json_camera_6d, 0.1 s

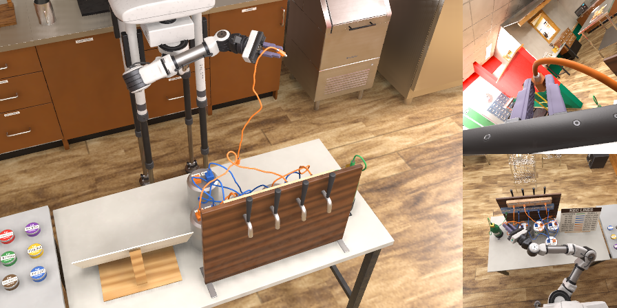R 169 -370 1810, 89 27 -37, -34 93 -15, 17. Base. Camera 2450, 1 -71 -71
{"arm": {"position": [0.169, -0.370, 1.810], "rotation": [-0.304, -0.258, -0.917, -0.339, 0.929, -0.149], "gripper": 0.017}, "base": [0.000, 0.000, 0.000]}

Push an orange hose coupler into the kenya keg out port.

{"arm": {"position": [0.184, -0.380, 1.793], "rotation": [-0.354, -0.385, -0.853, -0.339, 0.902, -0.267], "gripper": 0.000}, "base": [0.000, 0.000, 0.000]}
